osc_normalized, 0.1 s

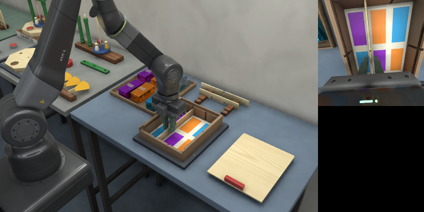R 441 -220 37, 0 0 -100, -3 -100 0, 18. Base. Camera -235 -764 768, 61 53 -59, 63 -77 -4

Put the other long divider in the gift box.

[-0.001, -0.001, 0.020, 0.000, 0.000, 0.000, 0.67, 0.000, 0.000, 0.000]
